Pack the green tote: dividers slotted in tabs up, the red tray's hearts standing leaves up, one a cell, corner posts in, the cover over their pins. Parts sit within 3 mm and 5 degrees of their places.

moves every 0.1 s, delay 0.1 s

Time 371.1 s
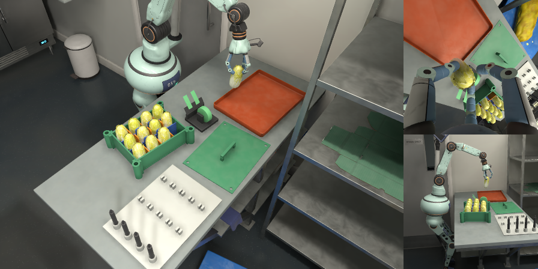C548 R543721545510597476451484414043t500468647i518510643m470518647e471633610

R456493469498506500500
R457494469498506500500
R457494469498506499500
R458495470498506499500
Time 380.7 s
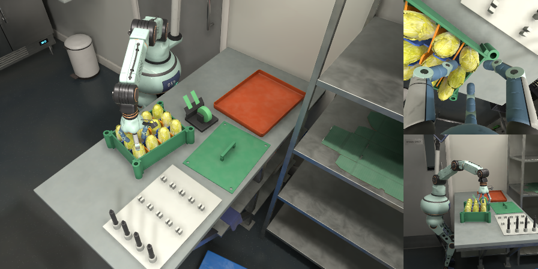C548 R435749463499600500433500426056t500464647i531518647m469518646e441676550

R500517501
R501516500
R501512499
R500507500
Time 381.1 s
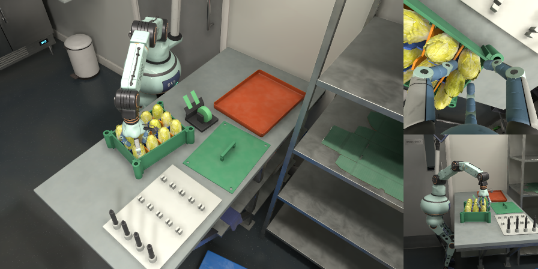C548 R435755464499600500433500426056t500464647i531518647m469518646e441677549

hold
R500501500
Rt500505500i495497500m504498500
R500500500
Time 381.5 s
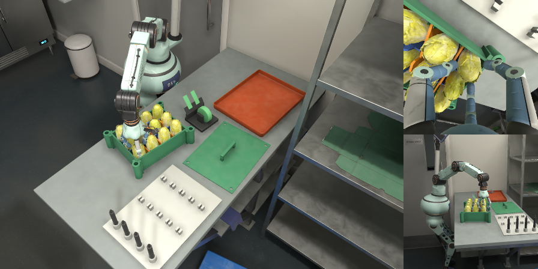C548 R435757464499600500433500426056t500464647i531518647m469518646e441677549

Rt500505500i495497500m504498500
Rt500505500i495497500m504498500
Rt500499500i495497500m504498500
Rt500499500i498499500m504498500
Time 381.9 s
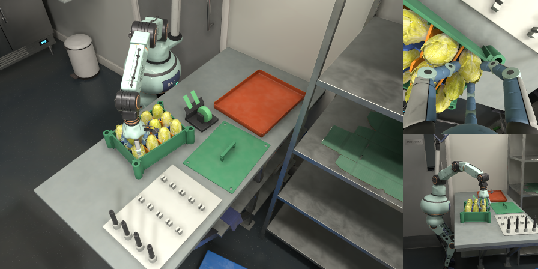C548 R435757464499600500433500426044t500469647i525514647m474516646e441677549

Rt500503499i497498498m502499499
Rt500507498i493496497m505497498
hold
hold
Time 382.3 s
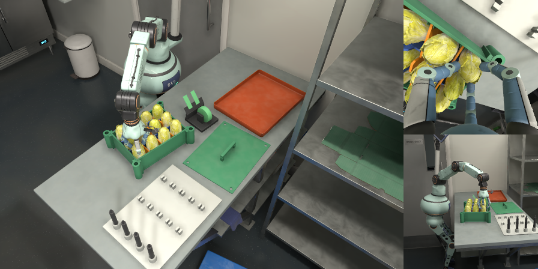C548 R435757464499600500433500426042t500469646i524514647m474515646e441677549

R500499500t500505499i494497498
R500497500m506497498
hold
R500497501
R499499502
hold
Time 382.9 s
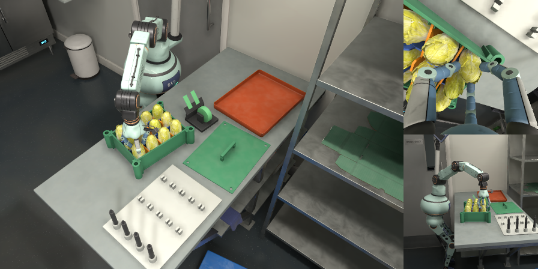C548 R435756464499600500433500426042t500469647i524514647m475515646e441677549

R500501501
R500502500
R500502500
R500502500t500504499i495498499m504498499
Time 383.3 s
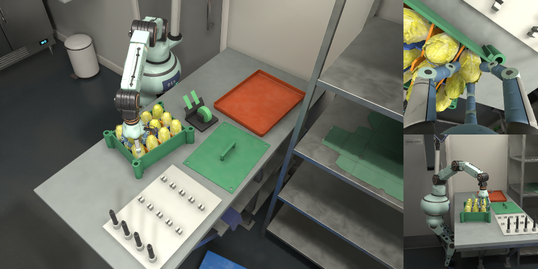C548 R435757464499600500433500426042t500470647i524514647m475515646e441676549

Rt500501500i498499500m501499500
Rt500499500i501500500m499501500
Rt500497500i503501500m497502500
Rt500496500i504502500m496502500
hold
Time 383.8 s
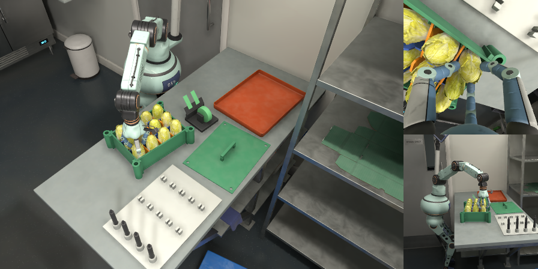C548 R435757464499600500433500426045t500468647i525514647m474515647e441677549

Ri503502500m499501500
Ri503502500
hold
Rt500501500m499500500
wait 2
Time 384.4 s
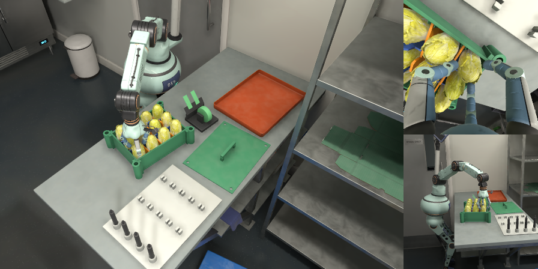C548 R434757464499600500433500426053t500465647i530517647m470517647e441677549

R500494500
R500487501
R500476504
R501468510t500498500i501500500m499501500
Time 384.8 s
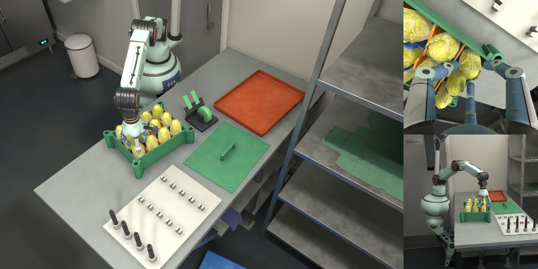C548 R435753464499600500433500426053t500466647i530517647m470517647e441676549

R502469521
R502476530
R503486538
R503497541
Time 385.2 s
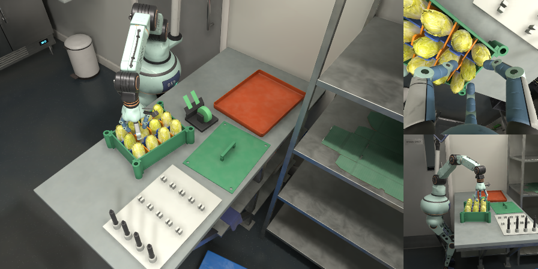C548 R435742472499600500433499426056t500464647i531517647m469518647e443663558

R503507534
R502514524
R501514513
R500510505
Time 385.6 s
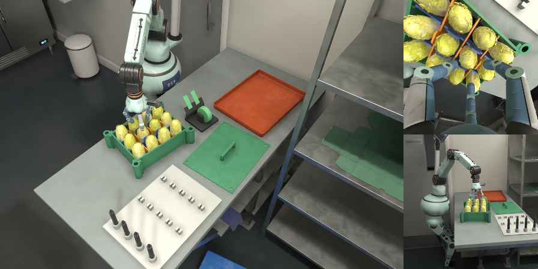C548 R436745488499600500433499426056t500464647i531517647m469518647e445651568

hold
hold
hold
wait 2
R500503500
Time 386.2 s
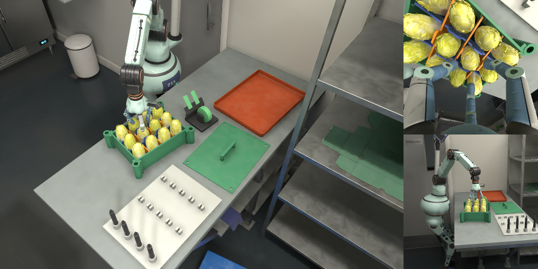C548 R436747488499600500433500426056t500464647i531517647m469518647e445651568

R500507500
R500512499
R500516499
R500517499
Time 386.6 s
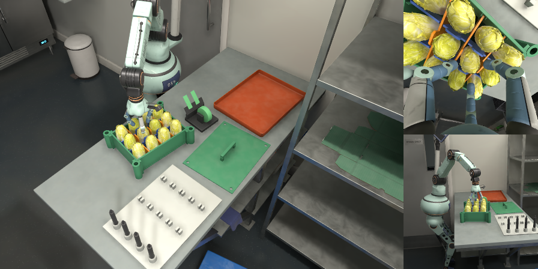C548 R436750488499600500433500426056t500464647i531517647m469518647e445652567

R501516500
R501511500
R500506500
R500503500
